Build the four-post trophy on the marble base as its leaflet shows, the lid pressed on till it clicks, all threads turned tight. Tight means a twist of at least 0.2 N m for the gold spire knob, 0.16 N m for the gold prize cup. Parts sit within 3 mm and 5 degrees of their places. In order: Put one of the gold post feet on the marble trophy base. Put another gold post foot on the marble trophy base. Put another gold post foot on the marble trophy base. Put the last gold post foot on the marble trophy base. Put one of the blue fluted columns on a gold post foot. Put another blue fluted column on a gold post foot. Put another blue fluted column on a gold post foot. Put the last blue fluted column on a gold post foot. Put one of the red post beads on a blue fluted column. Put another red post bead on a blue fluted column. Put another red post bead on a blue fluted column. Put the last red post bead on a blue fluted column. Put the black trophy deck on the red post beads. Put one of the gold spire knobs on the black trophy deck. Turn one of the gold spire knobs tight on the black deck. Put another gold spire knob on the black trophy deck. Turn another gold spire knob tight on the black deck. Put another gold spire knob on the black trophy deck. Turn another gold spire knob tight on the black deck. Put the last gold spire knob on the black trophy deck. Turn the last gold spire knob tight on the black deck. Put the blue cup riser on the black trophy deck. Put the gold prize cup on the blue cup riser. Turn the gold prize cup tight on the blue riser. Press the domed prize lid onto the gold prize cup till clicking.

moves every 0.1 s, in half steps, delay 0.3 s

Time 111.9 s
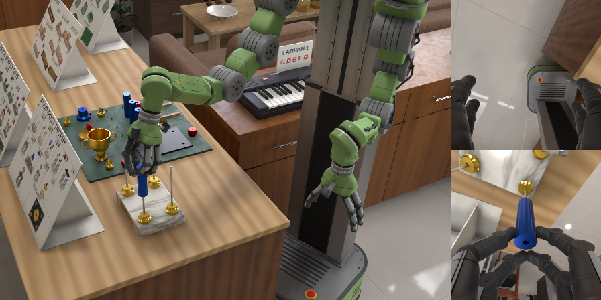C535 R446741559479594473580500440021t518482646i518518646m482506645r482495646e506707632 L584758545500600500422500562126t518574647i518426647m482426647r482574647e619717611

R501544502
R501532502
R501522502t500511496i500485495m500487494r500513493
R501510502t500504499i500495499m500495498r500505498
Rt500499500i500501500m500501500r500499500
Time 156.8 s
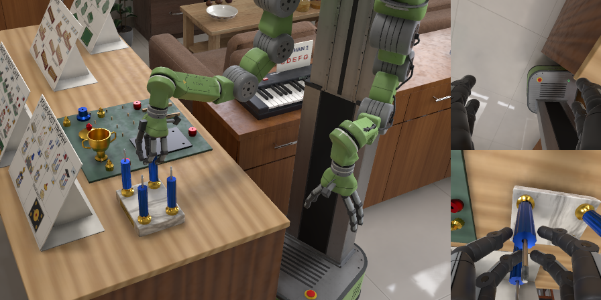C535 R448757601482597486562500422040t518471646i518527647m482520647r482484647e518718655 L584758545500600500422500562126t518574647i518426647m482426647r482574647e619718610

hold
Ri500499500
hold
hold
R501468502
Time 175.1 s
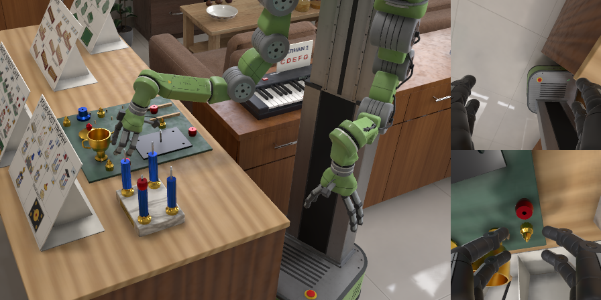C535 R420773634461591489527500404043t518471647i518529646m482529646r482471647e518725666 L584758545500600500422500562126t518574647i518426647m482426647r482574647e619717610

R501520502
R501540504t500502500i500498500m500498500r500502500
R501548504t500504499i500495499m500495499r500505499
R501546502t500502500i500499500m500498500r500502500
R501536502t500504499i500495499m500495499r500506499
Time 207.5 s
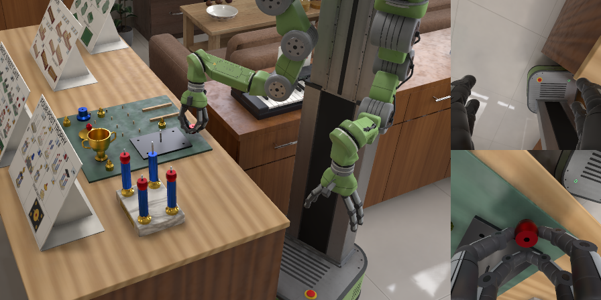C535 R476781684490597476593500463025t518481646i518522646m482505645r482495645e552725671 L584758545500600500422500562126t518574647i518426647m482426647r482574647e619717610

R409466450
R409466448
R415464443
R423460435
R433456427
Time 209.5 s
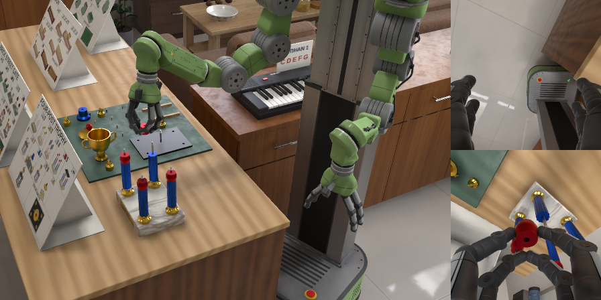C535 R446734604490597476593501463025t518481646i518522646m482505645r482495645e510711654 L584758545500600500422500562126t518574647i518426647m482426647r482574647e619717610

hold
R501498502498500500500
hold
hold
hold
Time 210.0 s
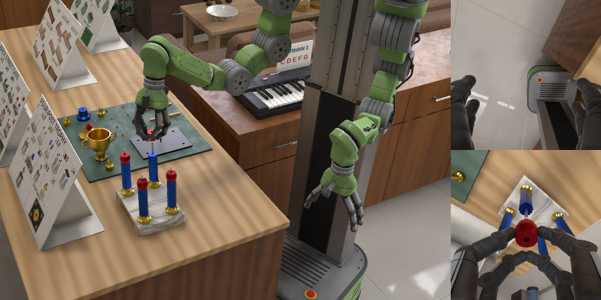C535 R449735600490597476593500463025t518481646i518522646m482505645r482495645e511712653 L584758545500600500422500562126t518574647i518426647m482426647r482574647e619717610

R501504502
R501508502
R501508502
R502508500
R502510500
R501510502
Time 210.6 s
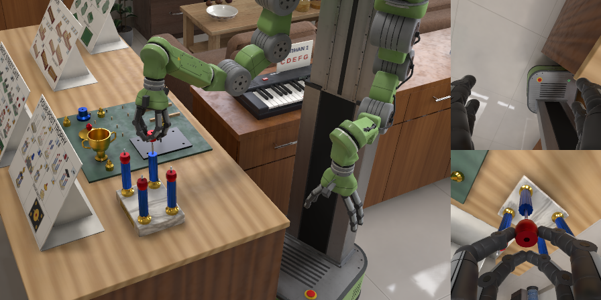C535 R449737600491596475593500463025t518481646i518522646m482505645r482495645e512713654 L584758545500600500422500562126t518574647i518426647m482426647r482574647e619717610

R501510502
R504508501
R502504500
R501500502
R501498502
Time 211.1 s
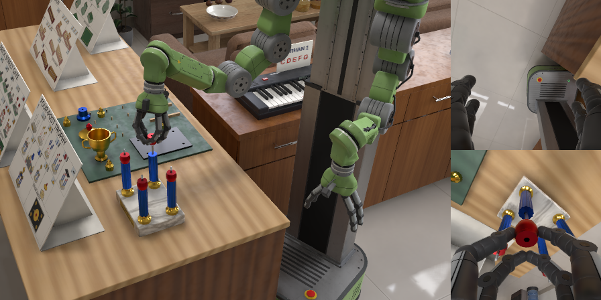C535 R449740600491596475593500463025t518481646i518522646m482505645r482495645e512714654 L584758545500600500422500562126t518574647i518426647m482426647r482574647e619717610

hold
R502502500
R502516500
R501532502
R501534502
R501530502
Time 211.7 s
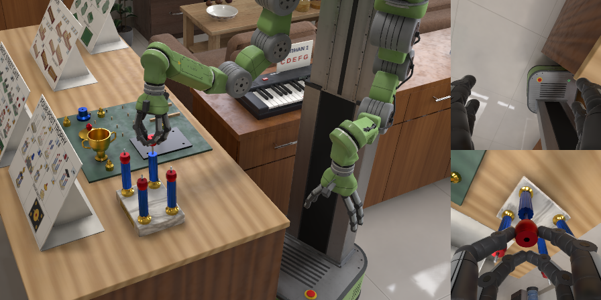C535 R449741600491596475593500463025t518481646i518522646m482505645r482495645e513715654 L584758545500600500422500562126t518574647i518426647m482426647r482574647e619717610

R502522500
R502516500500500500500t500510497i500484495m500487494r500513494
Rt500503499i500494498m500495498r500505498
Rt500499500i500501500m500501500r500499500
Rt500499500m500501500r500499500
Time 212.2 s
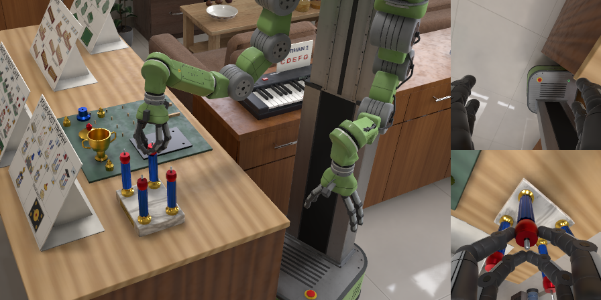C535 R450749600491597475593500463025t518481646i518522646m482505645r482495645e514718655 L584758545500600500422500562126t518574647i518426647m482426647r482574647e619717610

Rt500499500i500502500m500502500r500498500
Rt500498500i500502500m500502500r500498500
Rt500494500i500505500m500507500r500493500
Rt500489500i500510500m500519501r500481501
Rt500489500i500510500m500521501r500479501
Rt500494500i500506500m500517501r500483501
Rt501500500i500501500m500509500r500491500
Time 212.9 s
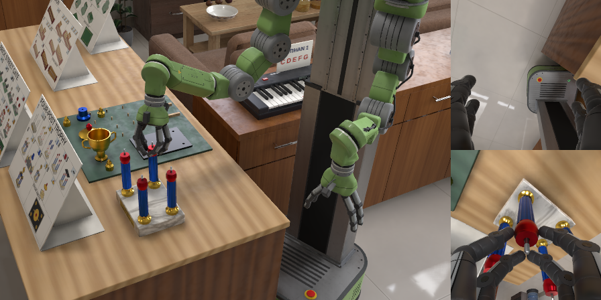C535 R450750600491597476593500463036t518475647i518527647m482511646r482489646e514718655 L584758545500600500422500562126t518574647i518426647m482426647r482574647e619717610

Rt500502500i500498500
hold
Rm500501500
hold
hold
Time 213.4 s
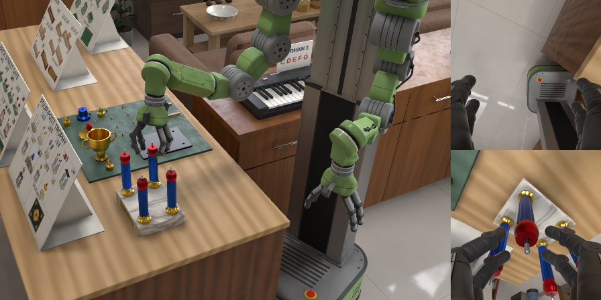C535 R450750600491597476593500463048t518468647i518532647m482531647r482469647e514718655 L584758545500600500422500562126t518574647i518426647m482426647r482574647e619717610

R501470502500502500500
R501440504502506499500t500503500i500497500m500497500r500503500
R496426516505522495500t500508500i500491500m500491500r500509500
R493432531508540492500t500512500i500488500m500488500r500512500
R489468555512558491500t500503499i500495499m500495499r500505499
R487506575514570491500t500508498i500489497m500489497r500512497
R487524583514574493500t500503500i500496500m500497500r500503500
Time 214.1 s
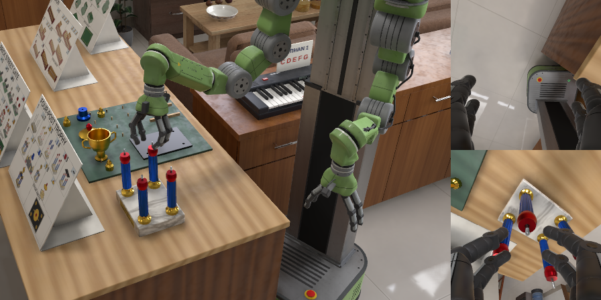C535 R449737602490597479588499452038t518474647i518527647m482526647r482474647e511712653 L584758545500600500422500562126t518574647i518426647m482426647r482574647e619717610

R489526584515574495500t500504500i500494499m500495499r500506499
R493526583515574499500t500499501i500502501m500502501r500498501
R495526581514574501500t500500501i500501501m500501501
R498526580515572506500m500502501
R500524578516572510500
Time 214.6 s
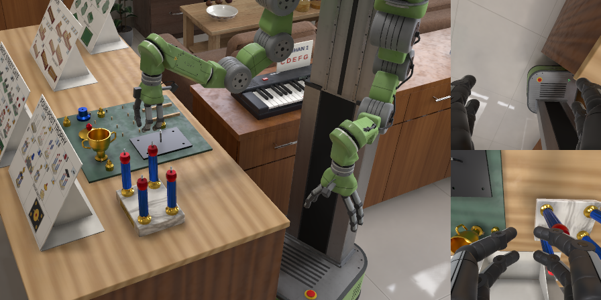C535 R445740623489599498540503408020t518481646i518517646m482517645r482483646e513713658 L584758545500600500422500562126t518574647i518426647m482426647r482574647e619717610

R504526579514574511500
R507526578513572513500
R507528576514570518500
R509530574513570522500
R512530573513570524500
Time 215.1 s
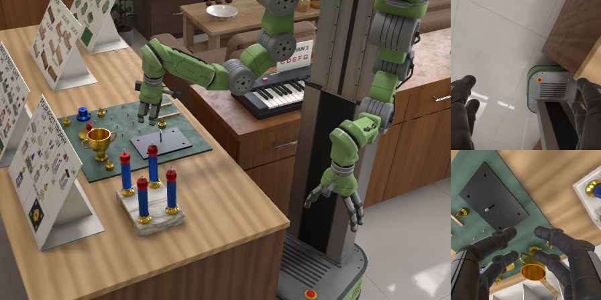C535 R445747646488597519470515406022t518481647i518519647m482519646r482481646e517718663 L584758545500600500422500562126t518574647i518426647m482426647r482574647e619717610

R514532571514570526500
R515536567514568530500
R516542563512562529500
R512546544507542522500
R507546522505522514500
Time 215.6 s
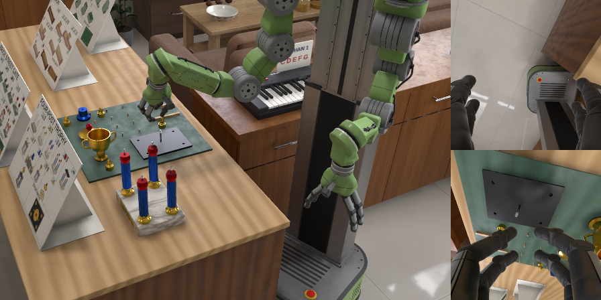C535 R447756666487591540416511447022t518481647i518519647m482519646r482481646e524728668 L584758545500600500422500562126t518574647i518426647m482426647r482574647e619717610

R504528507
hold
R502500500500500500500
hold
R502502500
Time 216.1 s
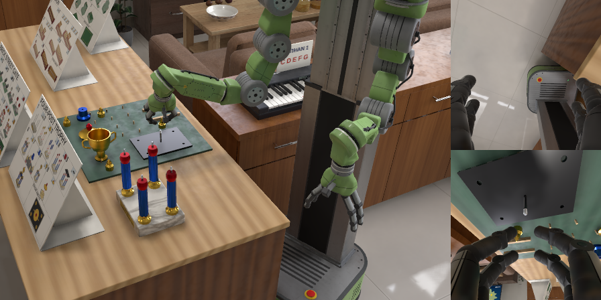C535 R449766674486587548404500472022t518481647i518519647m482519646r482481646e528731669 L584758545500600500422500562126t518574647i518426647m482426647r482574647e619717610

R501522502
R499542504t500502500i500498500m500498500r500502500
R500548502t500504499i500495499m500496499r500504499
R500544500t500501500i500498500m500498500r500501500
R502536500
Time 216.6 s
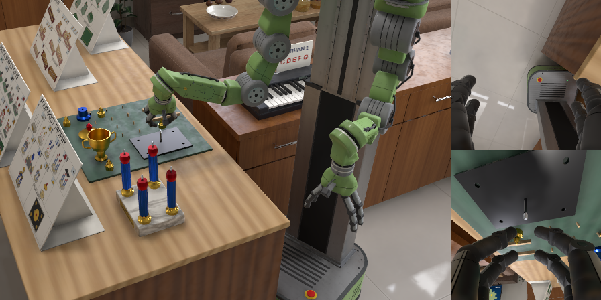C535 R449771675487587548404500473021t518482647i518519647m482519646r482482646e529731670 L584758545500600500422500562126t518574647i518426647m482426647r482574647e619717610

R502524500r500499501
R504512501
R502502500
hold
hold
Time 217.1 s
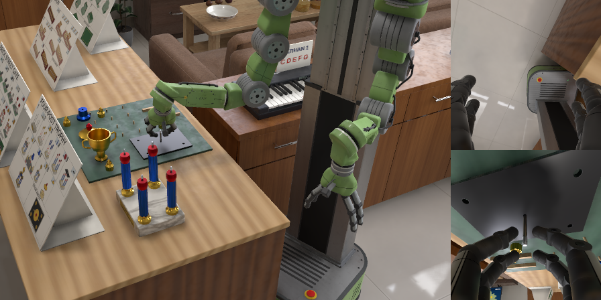C535 R449780675486586548404500473018t518483647i518516647m482517646r482483647e530732670 L584758545500600500422500562126t518574647i518426647m482426647r482574647e619717610

Rt500506500i500495500m500496500r500505500
hold
R501498502t500506500i500495500m500496500r500506500
Rt500506500i500495500m500495500r500506500
Rt500506500i500495500r500506500
Rt500501500i500495500m500495500r500506500
Ri500499500m500495500r500506500
